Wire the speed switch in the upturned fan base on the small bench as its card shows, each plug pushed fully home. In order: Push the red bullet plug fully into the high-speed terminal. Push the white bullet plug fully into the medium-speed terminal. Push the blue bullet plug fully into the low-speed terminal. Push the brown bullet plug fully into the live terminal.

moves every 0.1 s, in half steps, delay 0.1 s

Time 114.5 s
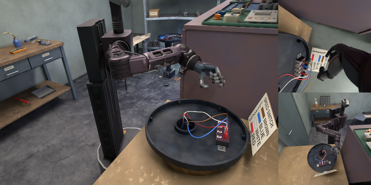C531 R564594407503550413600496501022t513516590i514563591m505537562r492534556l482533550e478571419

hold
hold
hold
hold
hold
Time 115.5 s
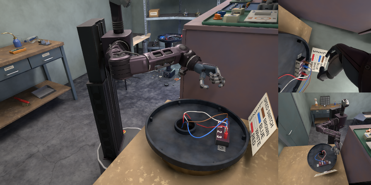C531 R565594407503550413600496501022t513516590i514563591m505537562r492534556l482533550e478571419

done
